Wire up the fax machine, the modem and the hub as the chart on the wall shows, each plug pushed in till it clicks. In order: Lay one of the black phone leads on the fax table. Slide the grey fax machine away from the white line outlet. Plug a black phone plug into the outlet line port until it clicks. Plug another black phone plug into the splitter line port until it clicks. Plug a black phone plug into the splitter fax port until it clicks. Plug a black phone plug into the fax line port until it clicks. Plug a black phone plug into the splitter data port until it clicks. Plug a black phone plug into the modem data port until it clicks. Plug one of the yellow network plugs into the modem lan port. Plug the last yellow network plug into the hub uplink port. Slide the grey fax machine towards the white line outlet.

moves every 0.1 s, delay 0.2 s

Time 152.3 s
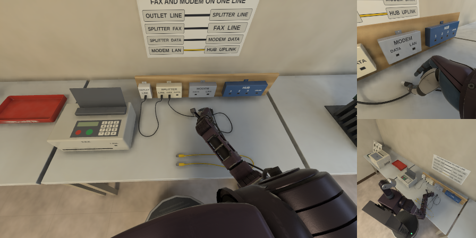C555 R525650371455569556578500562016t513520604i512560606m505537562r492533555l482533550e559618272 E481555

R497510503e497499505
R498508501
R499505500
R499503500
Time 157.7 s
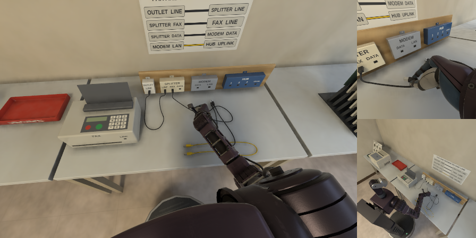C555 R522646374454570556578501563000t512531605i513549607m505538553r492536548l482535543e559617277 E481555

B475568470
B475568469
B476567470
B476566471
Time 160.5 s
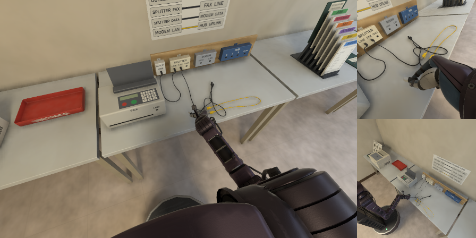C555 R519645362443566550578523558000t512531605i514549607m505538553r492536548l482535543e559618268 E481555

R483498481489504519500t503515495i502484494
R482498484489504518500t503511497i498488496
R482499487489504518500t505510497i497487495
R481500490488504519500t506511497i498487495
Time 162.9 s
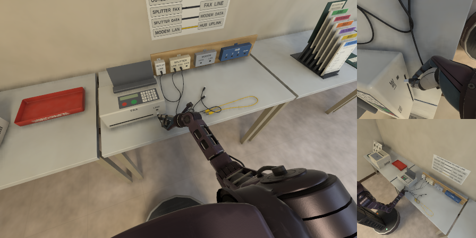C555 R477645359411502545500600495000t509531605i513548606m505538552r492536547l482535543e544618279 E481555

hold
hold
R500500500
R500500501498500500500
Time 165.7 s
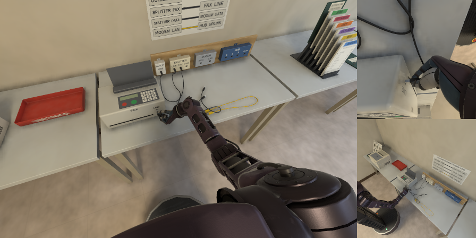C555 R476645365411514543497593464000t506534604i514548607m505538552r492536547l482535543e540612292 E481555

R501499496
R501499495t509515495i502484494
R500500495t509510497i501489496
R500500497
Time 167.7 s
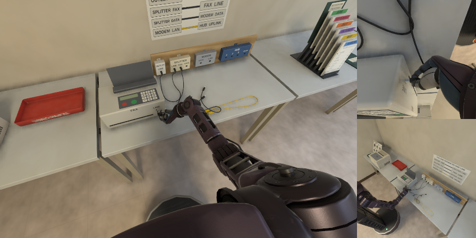C555 R476644366411513543496593465000t507535604i518548607m505538553r492536547l482535543e542612293 E481555

Rt511520493i502480491
Rt512514496i501487494
Rt513509499i501492497
hold
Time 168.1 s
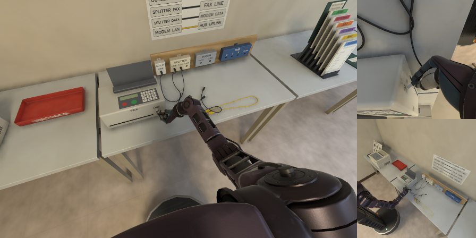C555 R476644366411513544496594465000t500536602i515541605m505538552r492536547l482535543e541612293 E481555

Rm500500501
hold
hold
Rt513509499i500493497m500500501r500500501l500500501
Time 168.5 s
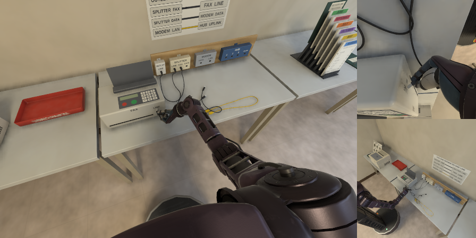C555 R476644366411513544496594465000t500535603i515542605m505538553r492536547l482535543e541612293 E481555

hold
hold
hold
Rt513511498i501492497
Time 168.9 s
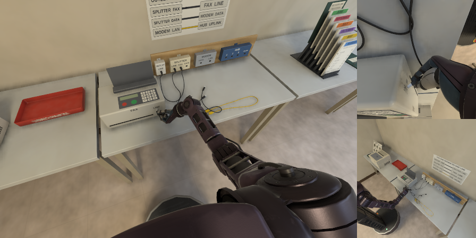C555 R476644366411513544496594465000t500534603i515542605m505538554r492536548l482535544e541612293 E481555

hold
hold
hold
hold
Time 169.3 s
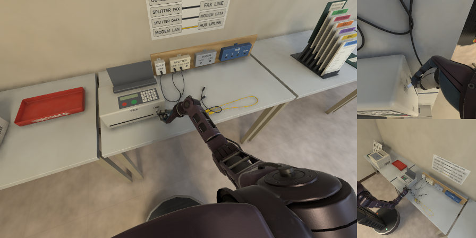C555 R476644366411513544496594465000t500534603i515543605m505538554r492536548l482535544e541612293 E481555

hold
hold
hold
hold
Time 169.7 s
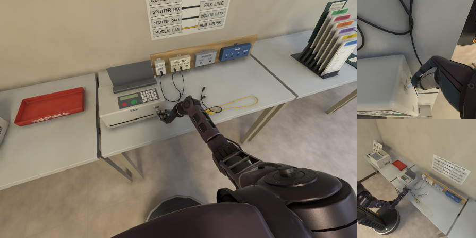C555 R476644366411513544496594465000t500534603i515543605m505538554r492536548l482535544e541612293 E481555

hold
hold
hold
hold
hold
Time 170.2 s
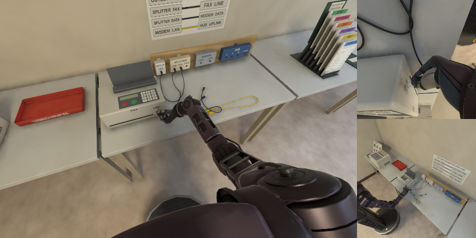C555 R476644366411513544496594465000t500534603i515543605m505538554r492536548l482535544e541612293 E481555

hold
hold
hold
hold
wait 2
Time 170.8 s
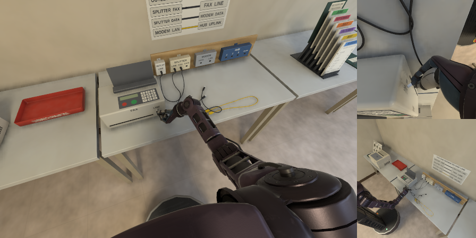C555 R476644366411513544496594465000t500534603i515543605m505538554r492536548l482535544e541612293 E481555

hold
hold
hold
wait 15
R500499498501500499500
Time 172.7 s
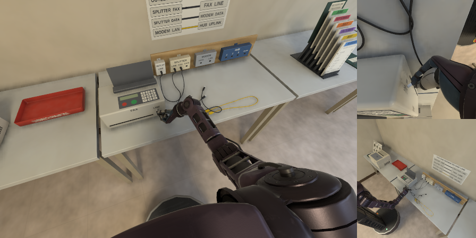C555 R476644366411513544496594465000t500534603i515543605m505538554r492536548l482535544e541612293 E481555

R501498495501499499500
R503497490502498497500
R505492485504496495500
R507487483506495493500
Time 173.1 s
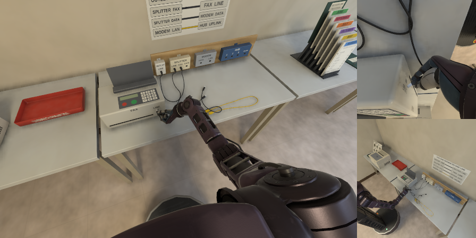C555 R476644365411513543497594466000t500534603i515543605m505538554r492536548l482535544e542612292 E481555

R508482485509492490500
R507481488511490487500t513512498i501490497m500500499r500500499l500500499e522494504
R505483492512489485500t513514497i501489496e523489512
R504487495512490485500t513512498i501490496e519487514
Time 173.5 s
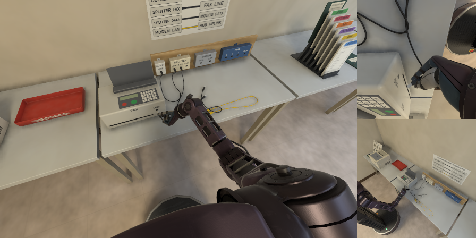C555 R479639359409519538510596474000t500534603i515543605m505538554r492536548l482535544e547613289 E481555

R503491497512489486500t513512498i501493498e517485515
R503494498512489486500t513504501i500501500m500499503r500499502l501499502e514485515
R503497499512489485500m500499505r500499505l501499504
R503499500512489485500t513515498i502489496m500499504r500499503l501499503
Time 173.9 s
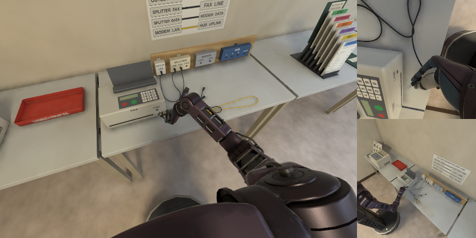C555 R481635357410532529531595492000t500533604i514541605m505538553r492536547l482535543e554609294 E481555

R502501500512489485500t508518496i502483494m500500499r500501500l500501500e503492510
R501503501512489485500t506520495i503480492r500500498l500500498e506488513
R501507501512490485500t506517496i500485494r500500498l500500498
R502510502512490485500t511503500i497501500m500500499r499500499l500500499
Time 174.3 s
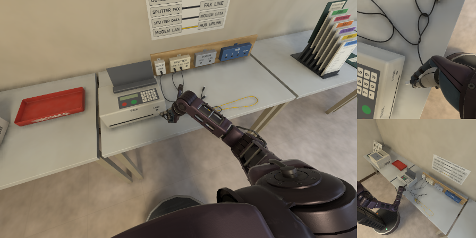C555 R482635357414545523548587512000t503534605i518543606m505537556r492535550l482534546e557605298 E481555

R502513501512490485500t513502501m500499502r500500502l500500502
R501517501512489485500m500499504r500499504l500499504
R501523501512489485500t510517496i502485494m500500502r500500502l500499502
R501527502512490486500t504520495i502480493m500500498r500501498l500500499e495501500
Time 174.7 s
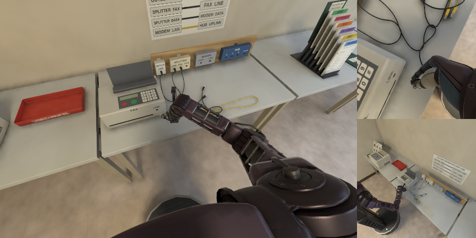C555 R483640358421558520561572532000t504531605i514546606m505537556r492535550l482534545e557602301 E481555

R501528502510492489500t502518495i502482493r500500498l501501498
R501524501508494491500t504519495i502482493r500500498l501501498
R500519500505496494500t511507500i497501500m500500498r500501498l500501498
R500514499503497496500t510499501m500499501r500500501l500500501e495506495
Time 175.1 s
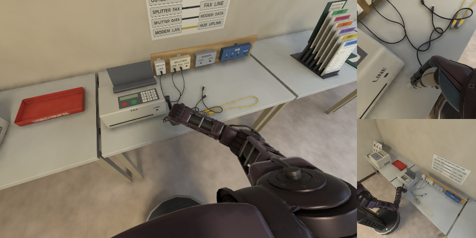C555 R484649359428567519566557548000t502533605i517541605m505537556r492535550l482534546e555603301 E481555

R500509499502498497500m500498503r500499503l500499503e496505495
R500506499m500499505r500499505l500499504
R499502500501500499500l500499503
R499501500m500500503r500500503
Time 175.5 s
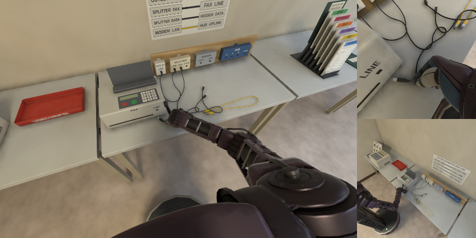C555 R485656359432571519567550554000t506537604i515535603m505537558r492534551l482534547e553605300 E481555

Rm500500502l501500501
Rt509522492i503486492m500500498r500500498l501501498
Rl501500498
Rl500500498
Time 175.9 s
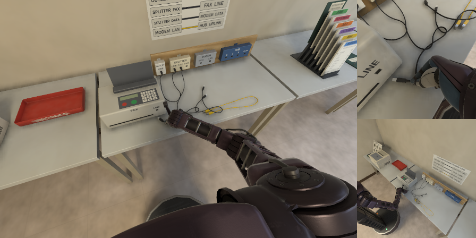C555 R484656359432571519568550554000t506538604i515535603m505537562r492534555l482533549e553605299 E481555

Ri502491494m500500497r500500498l500500498
Ri502491495r500500498
Rr500500498l500500498
Rm500500497r500500498
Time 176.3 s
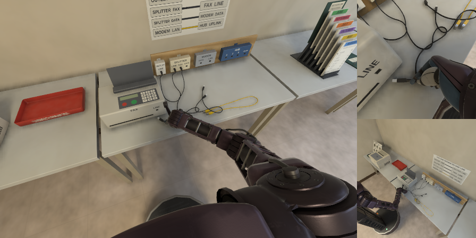C555 R484656359432571520568550554000t507542603i516531600m505538560r492534552l482533547e553605299 E481555

Rr500500498l500501498
Rr500501498
Rm500500498
Rm500500498r499501499l500501499
Rm500500498r499501499
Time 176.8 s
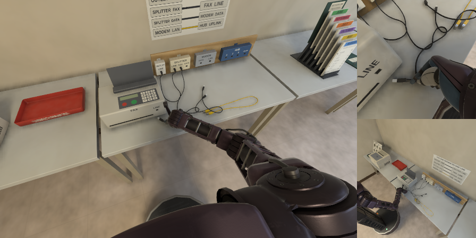C555 R484656359432571520568550554000t506543603i516532601m505540558r492535548l482534544e553605299 E481555

hold
Rr500501499
hold
hold
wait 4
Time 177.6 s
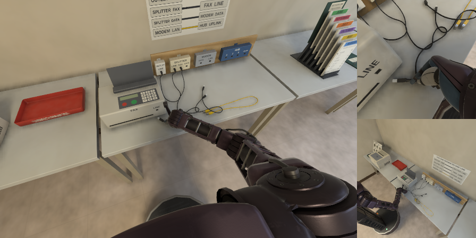C555 R484656359432571520568550554000t506543603i516531601m505540557r492536547l482535543e553605299 E481555

hold
hold
hold
hold
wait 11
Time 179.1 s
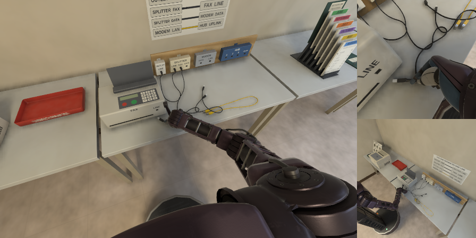C555 R484656359432571520568550554000t506543603i516531601m505540557r492536547l482535543e553605299 E481555

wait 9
Rt508512496i501495497m500499499r500500501l500500501
Rt507497500i499508502m500499500r500500503l501499503
Rt506482502i497522504m500498503r500498506l501498505
Rt506478502i497526504m500496505r500498506l501498505
hold
Ri498514502m500500501r500499502l500499502
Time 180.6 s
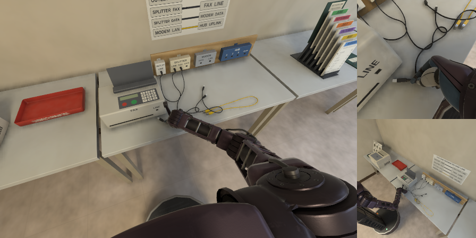C555 R484656359432571520568550554000t507542602i516534600m505539558r492535550l482534546e553605299 E481555

Ri498512502m500500501r500500502
Ri498512502l500500501
Ri498514502
Ri498515502
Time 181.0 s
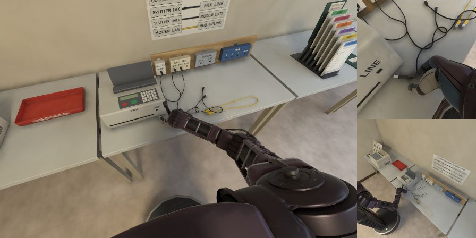C555 R484656359432571520568550555010t513521605i514551604m505537561r492534555l482532549e553605300 E481555

Ri498516502
R501502500i497516502
R501498500500500499500i497517502
R501492500501499499500i497518502
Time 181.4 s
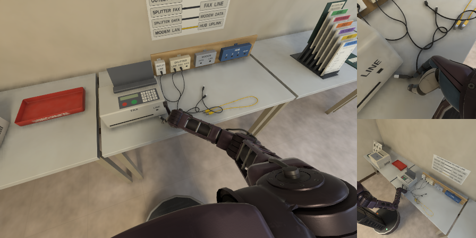C555 R484655359432571520567550555011t513521605i514553604m505537563r492534556l482533550e553605300 E481555

R502483499504498498500
R504474498507496497500i498512501
R504469496511493496500i499502500
R505470495514491495500i501491500
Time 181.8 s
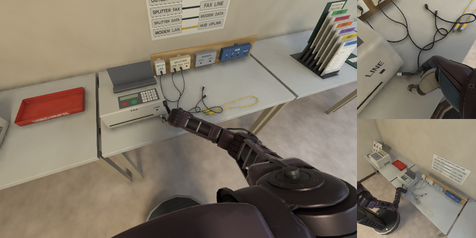C555 R485652359433571520567548556018t513521605i511567606m505537563r492534556l482533550e554605300 E481555

R505477495516490494500i502488499
R505483495516490494500e517494499
R504488496517490494500i501495499
R503492496517489494500
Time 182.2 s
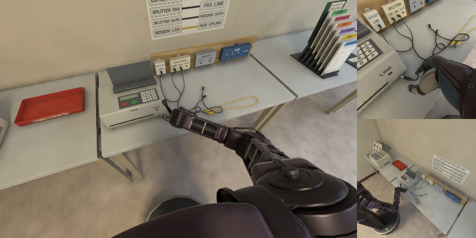C555 R487642358435572525563533570017t513521605i512563606m505536562r492534556l482533550e560603299 E481555

R501499497515490494500
R500505498513492495500
R498512500510494496500
R496515502508496497500
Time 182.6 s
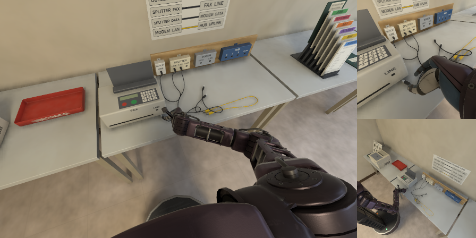C555 R488639357437571531555512583015t513521605i513559605m505536562r492534556l482533550e565602298 E481555

R495515502505497498500
R495512501
R497507500
hold
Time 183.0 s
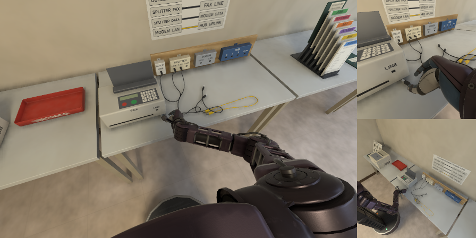C555 R487644358438570535550500587014t513521605i513559605m505536562r492534556l482533550e564604296 E481555

R499501500
hold
hold
hold
R497502503500503500500
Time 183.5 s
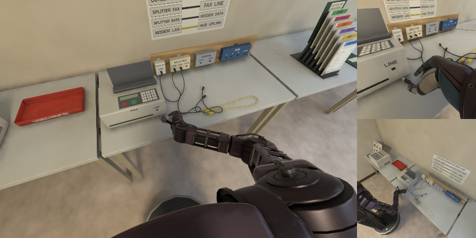C555 R486646358438570535549500587014t513521605i513559605m505536562r492534556l482533550e563605295 E481555

R494506506500506500500
R490512511501511500500e474508502
R488515514501513500500
R488516513500513500500
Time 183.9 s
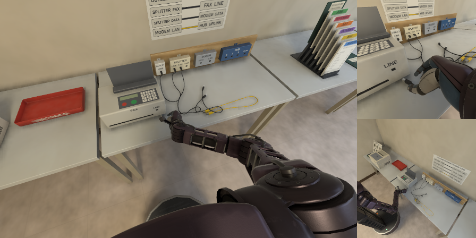C555 R485647360439570538553500585014t513521605i513559605m505536562r492534556l482533550e561606295 E481555

R491515510500510500500
R494512506500506500500
R497509503500503499500
R498506501500502500500
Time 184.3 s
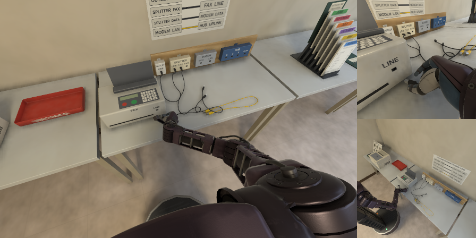C555 R482653365445569547565500576014t513521605i513559605m505536562r492534556l482533550e550609296 E481555

R499504500
hold
R499501500
hold
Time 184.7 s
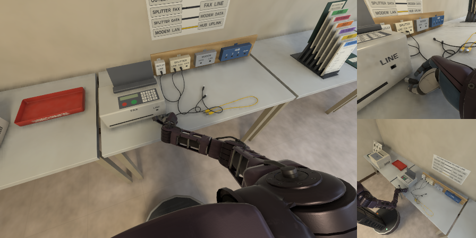C555 R481656365447569548567500574014t513521605i513559605m505536562r492534556l482533550e546610295 E481555

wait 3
R500500499
R500501499
R499502499
R499502499
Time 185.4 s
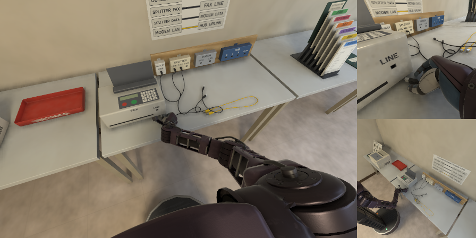C555 R481656366447569548567500574014t513521605i513559605m505536562r492534556l482533550e546610295 E481555

R499502499
R500502499
R500502499
R500502499
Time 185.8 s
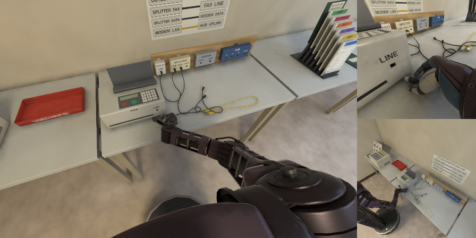C555 R481657365447569548567500574014t513521605i513559605m505536562r492534556l482533550e546610295 E481555

R499499500
R499499500t499499499
Rt498499499
Rt499500500
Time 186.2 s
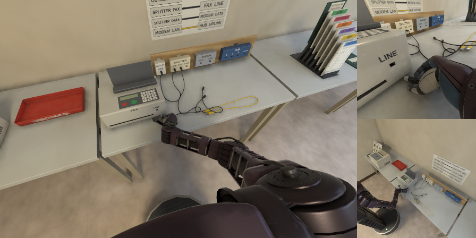C555 R481657366447569548567500574014t513521605i513559605m505536562r492534556l482533550e545610295 E481555

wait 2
Rt500505500i500496500
hold
Rt500505500i500496500
Rt500504500i500496500
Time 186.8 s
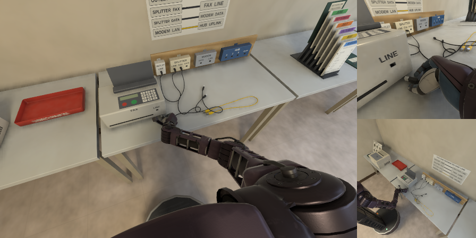C555 R481657366447569548567500574012t513523605i513557605m505536562r492534556l482533550e545610295 E481555

Rt500504500i500496500
Rt500505500i500495500
Rt499505500i500495500
Rt499505500i500495500
